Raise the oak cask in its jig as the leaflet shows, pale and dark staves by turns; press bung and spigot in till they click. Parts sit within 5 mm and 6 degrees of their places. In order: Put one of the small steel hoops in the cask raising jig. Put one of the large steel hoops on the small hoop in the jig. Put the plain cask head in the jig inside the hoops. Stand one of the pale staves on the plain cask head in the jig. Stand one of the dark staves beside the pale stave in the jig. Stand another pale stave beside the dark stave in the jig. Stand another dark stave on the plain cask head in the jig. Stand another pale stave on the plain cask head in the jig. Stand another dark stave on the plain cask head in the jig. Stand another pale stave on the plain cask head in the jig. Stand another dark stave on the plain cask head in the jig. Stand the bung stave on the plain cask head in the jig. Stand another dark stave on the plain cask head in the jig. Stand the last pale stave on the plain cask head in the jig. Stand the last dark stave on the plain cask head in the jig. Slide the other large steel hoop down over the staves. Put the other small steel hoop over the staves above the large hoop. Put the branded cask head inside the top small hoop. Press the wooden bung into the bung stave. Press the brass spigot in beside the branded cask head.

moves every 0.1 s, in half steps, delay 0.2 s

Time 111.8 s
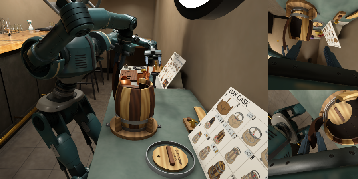C520 R480557477477597513584526452020e455501404 L531565537498541409599491493066e468530623

R524552482 L464522570e442502514
R512564490 L460526578e440502512
R506560494 L466524568e452504508
R504554496 L472518552e466502504
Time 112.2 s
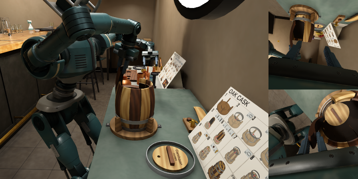C520 R485566473477597513584526452020e458506403 L525569548498541409599490494066e456531625

R504544496 L484510528
R502532496
R500520498
R500510498500500500516
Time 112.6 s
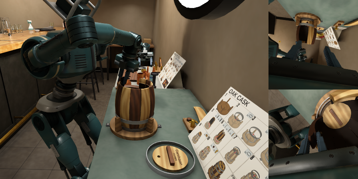C520 R486577472477597513584526452020e460511402 L520572558498540409599490494066e451531626

R500504500
hold
hold
R502494500
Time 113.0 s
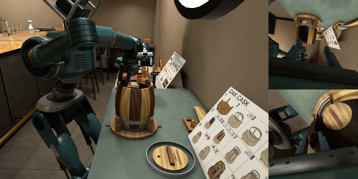C520 R486579472477597513584526452036e460511402 L520572558498541409599490493066e451531626

R508468496
R514438492e488472504
R514414490e482462506
R510404492e482464508
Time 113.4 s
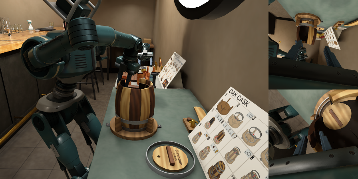C520 R487574472477596513584526452036e459508402 L520572558498541409599490493066e451531626

R506414496e486470510
R500436500e490476510 L500500500
R498466500
R500490500
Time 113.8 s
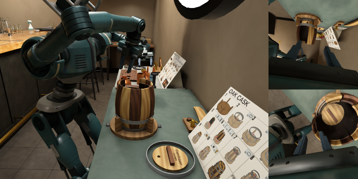C520 R489555470478597513584526452036e456502404 L520572558498541409599490493066e451531626

hold
hold
B500499499
B502495489
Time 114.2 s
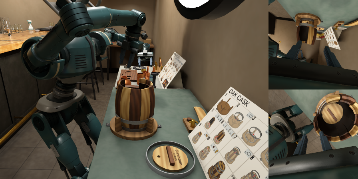C520 R489552470477597513584526452036e455501404 L520573558498541409599490493066e451531626

B504489473
B505483461
B506482459
B504487471
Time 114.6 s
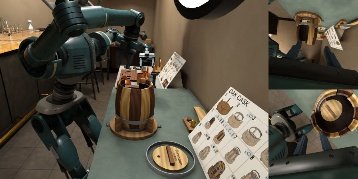C520 R487552461478597514580526446036e448501397 L523573545491541409599490486066e459531618

B502495488
hold
hold
hold
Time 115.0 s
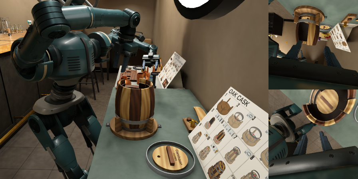C520 R484552453479597516577526442036e442501391 L525573536487541410598490481066e465531612

hold
hold
R524502512512518504510 L534518480510498496500e530522496
R550506526524536508500 L568534460522494494500
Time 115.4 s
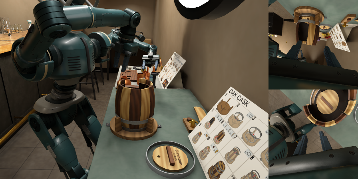C520 R485552454479596517576527441036e442501391 L526573536487542410598490482066e465531612

R570508532530546510500 L590544446530492492500
R576508536534552512500 L600550445534492490500
R578506536536554512500 L602550443534490488500
R582506536536554512500 L604550441536490488500
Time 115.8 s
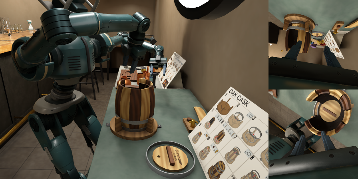C520 R498554460481589542553545428046e448508392 L544581526493559420598489484066e483537607

R582506536536554510500 L604550441536490488500
R582504534536554510500 L604550443534490488500
R584502534536554512500 L604548445534490488500
R584504532536554512500 L606548445536490488500
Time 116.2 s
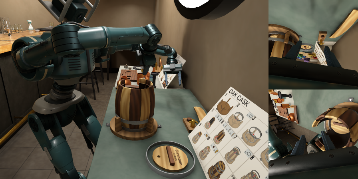C520 R516555468497572569517569429046e453517392 L567592513504578437598485487066e504547592

R572504526530546508500 L606548445536490488500
R554502518524536506500 L602546447536490488500
R530500510512520502500 L586538454530492490500
R508500504504506500500 L566530466524492492500e535494396
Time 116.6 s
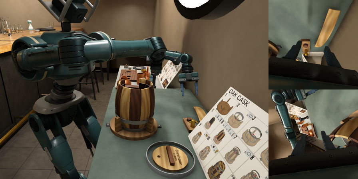C520 R531556474519555581489583446046e456525393 L590603501514591460597480489066e521552566

Re498490502 L538518482514496494500
R500498500500500500500 L514504496
hold
hold
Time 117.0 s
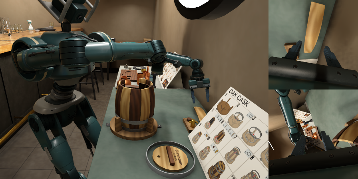C520 R533556475521554582487584448046e456524393 L599607496518594471597478490066e526552552

L500532490
L500562480
L500568478
L504556482500500500500
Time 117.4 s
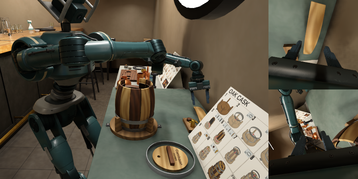C520 R533556475521554582487584448046e456523393 L599615493518594471597478490066e526555549

R498500500 L506550484
L506544486
L504528492
L502512496500500500460
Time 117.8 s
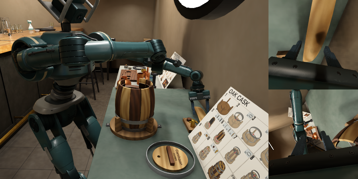C520 R532556475521554582487584448046e455523393 L600625490518594471597478490066e526560541

L502506498500500500460
L502506498500500500460
L502504498500500498460
L500502500500500500490
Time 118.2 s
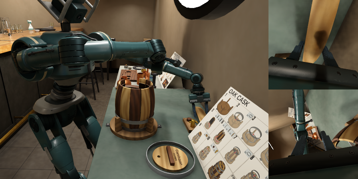C520 R532556475521554582487584448046e455523393 L601626489518594471597479490049e525561539

L500502500500500500490
L500496500500500500490
L498466500
L494430502496500500500
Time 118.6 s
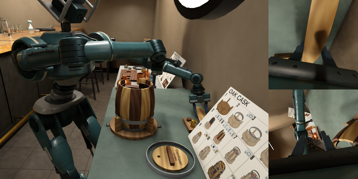C520 R533556475521554582487584448046e455523393 L601625489518594471597479490048e526561539

L470410504486502502500e500466576
L440410508476504506500e487470608
L414422512468506508500e471482624
R500500500 L400436509462508508500
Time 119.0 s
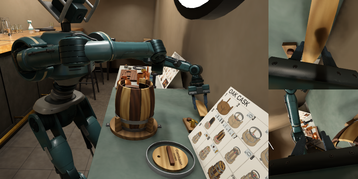C520 R533556475521554582487584448046e455523393 L591607491516590459597479491048e525554555

L396440509460508508500
L394438511458508510500
L394438511458508510500
L392438513458508510500
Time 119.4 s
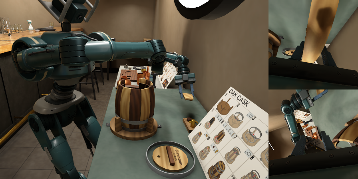C520 R533556475521554582487584448046e455524393 L569593493508574434598481491048e513553580

L394436513458508510500
L398436513458508510500
L414446512464506508500
L436458510472504506500
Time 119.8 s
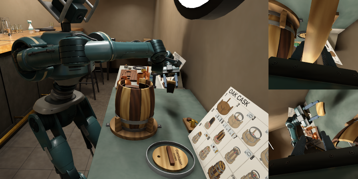C520 R532556475521554582487584448046e455524393 L546580496500552414598484491048e498546598

L466476504
L490492502494502500500
L498500500
hold
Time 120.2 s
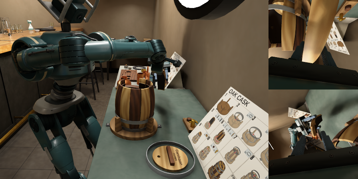C520 R533556475521554582487584448046e455523393 L539576496498543410598485491048e492541602

R500502504 L500500500
R504514520500502500500
R510528538500504500500
R510528542
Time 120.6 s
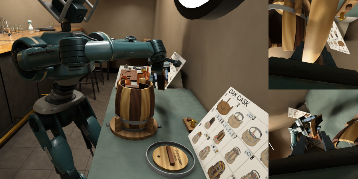C520 R533557476521554581487584448046e456524394 L539576496498543410598485491048e492541602

R510522532500502500500
R508520526
R508516524500500500460
R504510516498500500460
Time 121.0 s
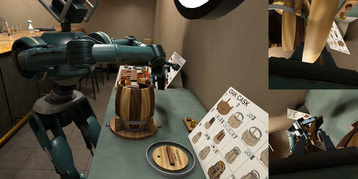C520 R535563485522554581486584448046e460526399 L539576496498543410598485491048e492541602

R500504506498500500460
R500500500500500500465
hold
hold
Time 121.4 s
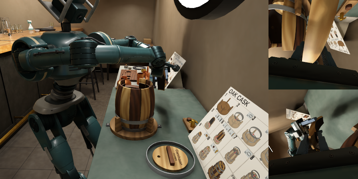C520 R535564486522555581486584447021e461527400 L539576496498543410598485491048e492541602

L500500500500500500518
hold
hold
hold
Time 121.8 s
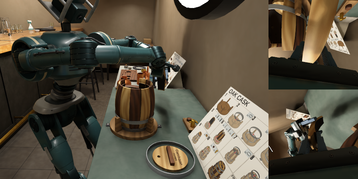C520 R535564486522555581486584447020e461527400 L539576497498543410598485491059e492541602

L500498506
L500482536
R494498502498498500500 L500470572502498502500
R466492520486486502500 L490478592510490510500e432456534
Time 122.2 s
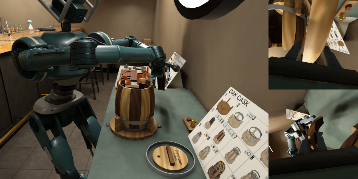C520 R535564486522555581486584447020e461526400 L539574502498543410598485491066e490540604

R436484538470474504500 L477498598520480520500e426450528
R416480548460464504500 L463520594530470530500
R404480543456460502500 L454538588538464536500
R398484531452456500500 L450546586542462540500
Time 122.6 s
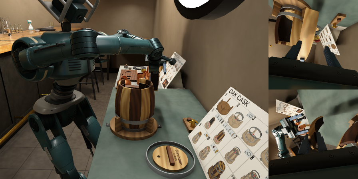C520 R521561494504573568498568427020e461516407 L533575523505558419600503508066e473528609

R398486513452456496500 L448546586540460540500
R406488487458452494500 L448546586540460538500
R414490466464450492500 L446546586540458536500
R432494454472456492500 L448544588540454532500
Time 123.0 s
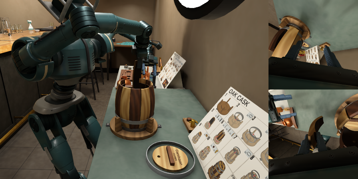C520 R499558494489592537529538412020e457500417 L521586542505581442587525542066e461511607

R452498454480466494500 L448544590540452526500e472430462
R476498472490480498500 L448542588540450518500
L448542588540446512500e492432448
R500500500 L450542590540444510500e512436444
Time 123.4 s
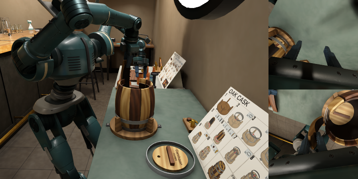C520 R490557487487597522549526417020e452496415 L510595561506595471559520578066e455495598

L450540590540444508500e546434428
L454534578536450506500e572444422
L460528568532456504500e578466434
L464524562528462504500e578486448
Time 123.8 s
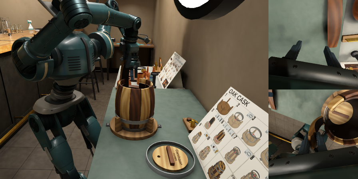C520 R490557487487597522549526417020e453496415 L500603578506600498527500596066e463481584

L464522556524464504500e566500466
L468520548520468504500e526514506
L482512528514482500500e498514522
L496502512506494498500e494506512
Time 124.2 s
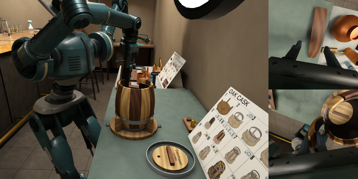C520 R490557487487596523549526417020e453496415 L492609590500598518499482598066e476481578

Le498500502
hold
R502502496 L502504500
R508514480 L508522502
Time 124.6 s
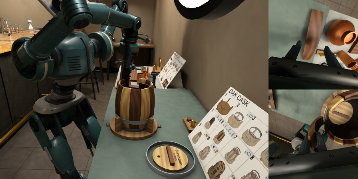C520 R490557487487597523549526417020e453495415 L491609591501598519498481598066e475482580

R516530464 L516540504
R514550470 L518550506500502500500
R508564482 L516550506
R504562492 L510544506
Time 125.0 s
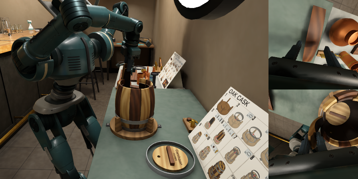C520 R493564481487596523549526417020e454499411 L494616592501598519499481598066e477490588

R502554494 L506538506
R500544496e508512502 L502532508
R500534496 L500530506
R500520498 L500522504
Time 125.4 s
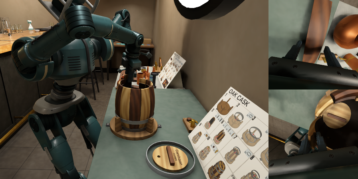C520 R493577480487596523549526417020e456504410 L496626594501598519499481598066e479499595

R500510500500498500516 L498510502500500500460
L500506502500500500460
L500506502502500500460
L500504508504502500460
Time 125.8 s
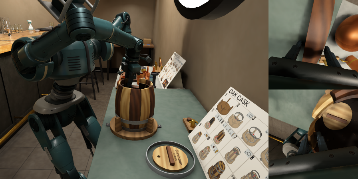C520 R493580479487596523550526417031e457505410 L496628593501598518499482598058e479502597

R500500500 L500502502500502500460
L500502502500500502490
R502494498 L500496502502500502490
R506458492 L500462500500498500490
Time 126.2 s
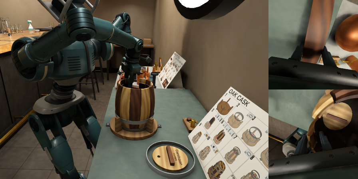C520 R493580479487596523550526417036e457505410 L496628594501598519499481598048e479502597

R512424484500502500510 L500426494498496502500
R516428488506510500500 L504426480496492508500e516422422
R522452500512520502500 L510452464492488512500e508456450
R526466510512524502500 L512468458490484512500e476486498
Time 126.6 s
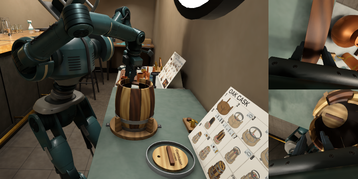C520 R496567477487596525547528416046e454501408 L496616592498598518496482598048e480489586

R526464512512522502500 L510468458488482514500e454500526
R532458514520532502500 L514462440484476520500e462516536
R550450522528548504500 L525460406476464530500
R564444528534558504500 L533454382470456538500
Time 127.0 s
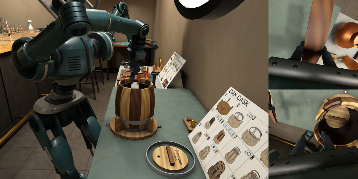C520 R503557480494591541524541412046e453501406 L500607579481598505481492598048e473489589

R568446534536562504500 L535452376470454540500
R562462538532554504500 L535450374470452540500
R550490542524540502500 L535450374470450540500
R534508536514524500500 L539450376468450540500e536590534
